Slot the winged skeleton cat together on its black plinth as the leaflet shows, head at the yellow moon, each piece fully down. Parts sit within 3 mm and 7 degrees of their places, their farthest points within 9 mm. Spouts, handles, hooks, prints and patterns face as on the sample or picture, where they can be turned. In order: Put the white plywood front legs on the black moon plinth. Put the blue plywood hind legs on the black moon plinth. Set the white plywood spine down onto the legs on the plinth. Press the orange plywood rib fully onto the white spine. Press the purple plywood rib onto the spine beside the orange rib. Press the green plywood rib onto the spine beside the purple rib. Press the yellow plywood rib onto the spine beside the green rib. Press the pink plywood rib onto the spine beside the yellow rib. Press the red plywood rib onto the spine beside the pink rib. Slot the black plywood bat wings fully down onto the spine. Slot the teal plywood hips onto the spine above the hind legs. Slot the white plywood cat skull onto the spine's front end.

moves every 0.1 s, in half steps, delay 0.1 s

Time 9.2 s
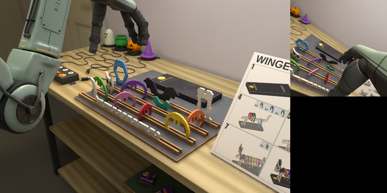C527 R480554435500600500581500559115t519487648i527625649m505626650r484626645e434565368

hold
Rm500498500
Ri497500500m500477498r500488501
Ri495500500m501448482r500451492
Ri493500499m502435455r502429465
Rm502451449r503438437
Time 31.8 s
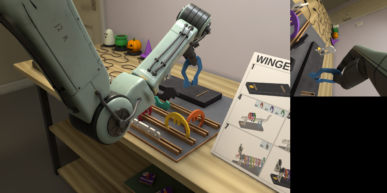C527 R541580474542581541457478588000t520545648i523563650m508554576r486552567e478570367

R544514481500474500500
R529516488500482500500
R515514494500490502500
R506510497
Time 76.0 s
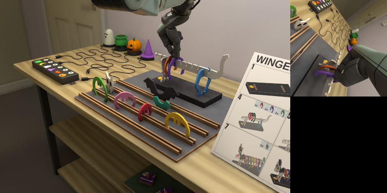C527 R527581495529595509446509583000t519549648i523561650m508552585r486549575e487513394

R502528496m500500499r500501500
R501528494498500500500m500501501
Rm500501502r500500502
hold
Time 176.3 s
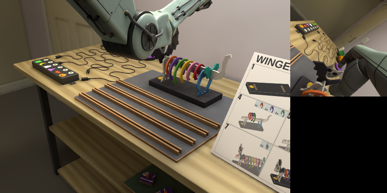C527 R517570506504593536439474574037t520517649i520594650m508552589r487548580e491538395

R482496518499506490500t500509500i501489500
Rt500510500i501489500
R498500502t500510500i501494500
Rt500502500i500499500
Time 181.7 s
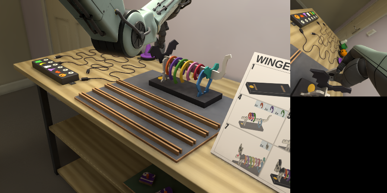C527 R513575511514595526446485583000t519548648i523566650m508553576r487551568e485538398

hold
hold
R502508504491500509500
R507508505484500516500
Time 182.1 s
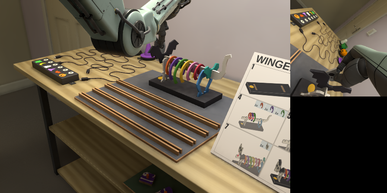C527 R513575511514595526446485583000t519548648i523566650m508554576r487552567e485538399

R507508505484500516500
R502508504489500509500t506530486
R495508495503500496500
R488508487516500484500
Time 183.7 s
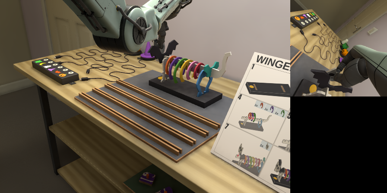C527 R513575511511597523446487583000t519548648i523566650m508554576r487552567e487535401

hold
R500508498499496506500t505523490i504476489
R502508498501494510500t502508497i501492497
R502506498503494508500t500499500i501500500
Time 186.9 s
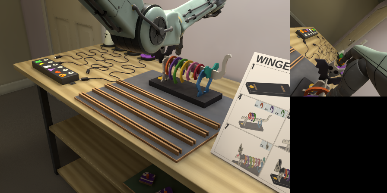C527 R520572503491592539438464570067t519497649i519615650m508552590r487549579e497535395

R505504493
R505504493502498502500
R505504493
hold
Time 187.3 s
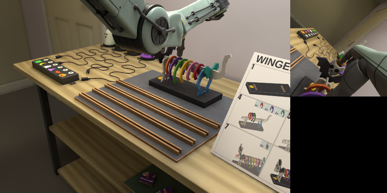C527 R522573502489591540437462568067t519497649i519615650m508552590r487549579e498535394

hold
hold
R500508500
R500516498500498500500
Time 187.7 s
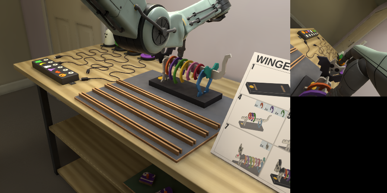C527 R522574501489591540437462568067t519497649i519615650m508552590r487549579e498534394

R502522496
R502524498500500498500
R500530498498500496500
R498536500496500497500
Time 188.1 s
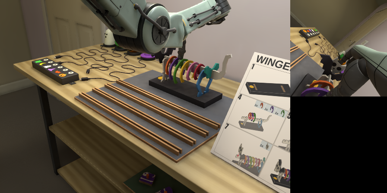C527 R522576501490591540436464568064t518500649i519615650m508552590r487549579e498534394

R498536504494500497500t502496499
R498536504494498497500t502495499
Rt503494499i502495501
Rt502494499i502493502
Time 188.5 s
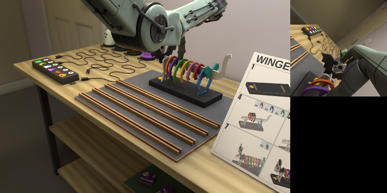C527 R522577501494593536435469569067t519501649i517621649m508552590r487549579e497534395

R498534500498500502500t502493499i503491502
Rt502493499i503491502
Rt502493499i503489502
Rt502493499i503489502
R502536498500500504500t503493499i504489502
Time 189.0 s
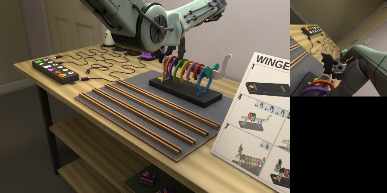C527 R522577501494593536435469569067t519499649i518619649m508552590r487549579e497534395

R503540494501500506500t503493499i504488503
R503544494t503493499
R502546496498498502500t503491499
R500548496496498500500i502488502
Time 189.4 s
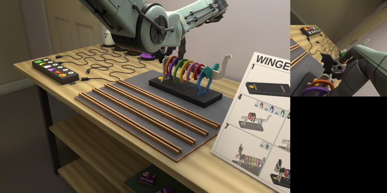C527 R522577501493592537436467569065t519500648i520617649m508552590r487549579e497534395

Rt503489499
R500548496496498500500
Rt503488499i503487503
Rt504488498
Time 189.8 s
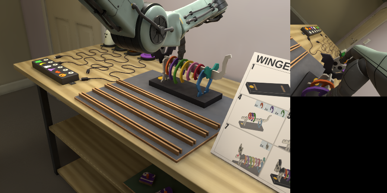C527 R522577501494593537435468569065t519500649i519617649m508552590r487549579e497534395

Rt504487498i504486503
Rt504486497
R502548498496498502500
Rt505484497
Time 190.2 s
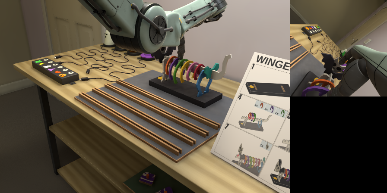C527 R522577501495593536435469570061t518501649i521611651m508552590r487549579e497534395

Rt505484497i501494501
Rt505483496i501495500
R503552494501500506500
R505554491t505482496i501496500
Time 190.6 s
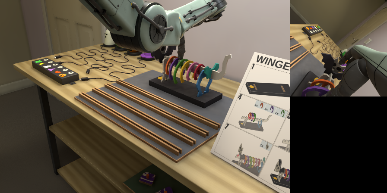C527 R522577501495593536435470569062t519500649i521611651m508552590r487549579e497534395

R505558491t506482497i500497500
R505560491t507481497i500497501
R503562494498498504500t507479496i500497500
R503562496497498504500t508478496i501497501
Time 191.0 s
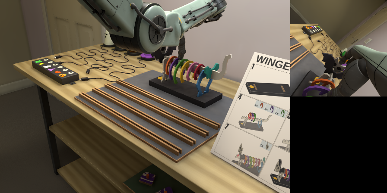C527 R522577500496593536435470570061t517502649i520612650m508552590r487549579e497534395

Rt509477495
Ri501496501
Rt509477495
Rt509477495
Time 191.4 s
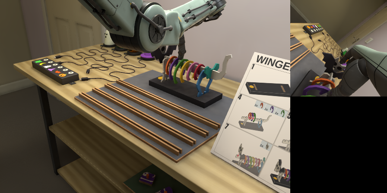C527 R523578500497594535434472570062t518502649i519615650m508552590r487549579e497534395

Rt510477495
hold
R501562494497498504500t510478495
R501562494494498503500t511480495i502496501
R500562496494500503500t511483496
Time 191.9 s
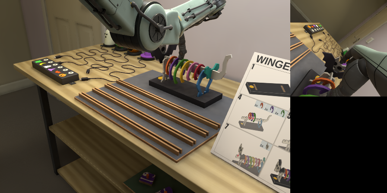C527 R523578500498594533434474570065t519500648i519616649m508552590r487549579e497534396

R500560496494500503500t512485496
Rt510484497i502494502
R501556492501500508500t508485497
Rt505486497
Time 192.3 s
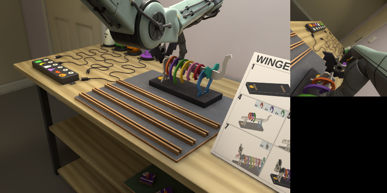C527 R523578501500595531433477570067t520499647i520616650m508552590r487549579e497533397

Rt503486497i501493502
Rt500486497
R503554492t499486497i502492502
Rt502485497i502491501
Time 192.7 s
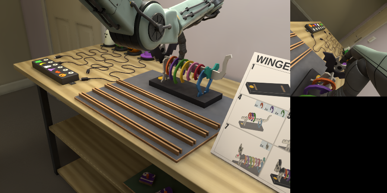C527 R522579501499595532433476571066t517499647i519617650m508552590r487549579e496533396

R503548496501500506500t505485497
R504540498501498508500t500486497i502491501
R504530500503498510500t505486497i502491501
R502520500505500509500t503487497
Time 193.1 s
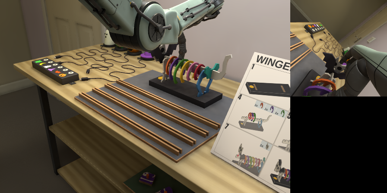C527 R522578501498595532434474570067t517497646i520614650m508552590r487549579e496534396

R502512500505500507500t504488497
R500504502505500507500t504489498i501496501
R498502504505500507500i500498501
R497502504505500505500i500501500
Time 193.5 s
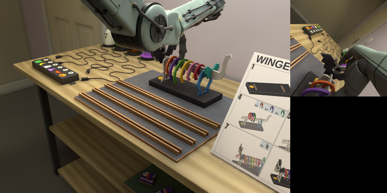C527 R522578502495594534435471570070t519491645i521608651m508552590r487549579e497534396

R494504503t500494498i499505499
R494506503t497496499i499506499
Rt503497499
Rt503499500
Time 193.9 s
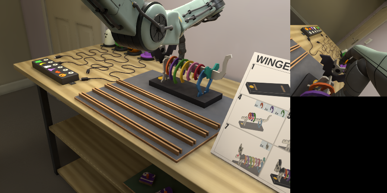C527 R521577503493593535435469570077t518486644i520613650m508552590r487549579e497534396

Rt499500500i499501500
Rt503500501
Rt503501501
R498506502
Rt502503500
R496506502t500504501
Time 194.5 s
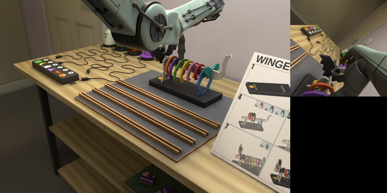C527 R521577503494593535435469570078t519486645i519615650m508552590r487549579e497533396

Rt503505501
R496506502t503506501
Rt502507502
Rt501507501
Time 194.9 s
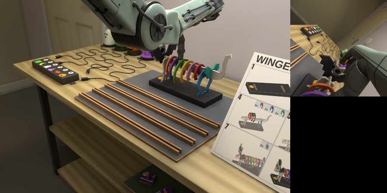C527 R520577503494593535435469570077t520488645i519615650m508552590r487549579e496533397

Rt498508502
Rt503509502
R495506505t503509502
Rt502509501
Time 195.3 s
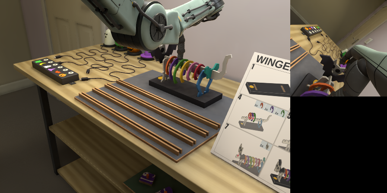C527 R521577503494594535435470570074t520490646i519615650m508552590r487549579e496533397

R493506507t503509501
R491508507t501509501
R491508507t504508501
Rt503508501
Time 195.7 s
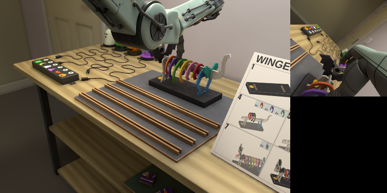C527 R520577503494594535435470570070t522495647i519615650m508552590r487549579e496533397

Rt502508501
hold
R493506505t501508501
R496492500502500502500
R498480496500500500500t500508501
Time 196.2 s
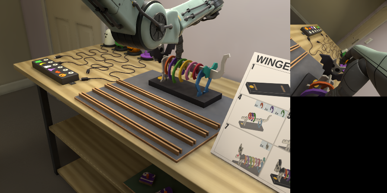C527 R520577504494594535435470570069t522496648i519615650m508552590r487549579e496533397

R500478496t500507501
R502482496t497498501
R503480492502502500500t497495500
R502476486502506496500
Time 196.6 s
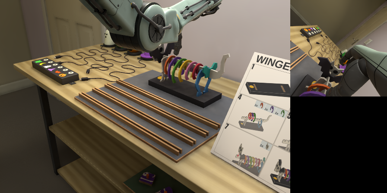C527 R520573503494594534435470570061t522503649i519615650m508552590r487549579e496534396

R501472474501510492500t499497499
R499470462503514490500
R500470454504516485500
R502470447504520483500
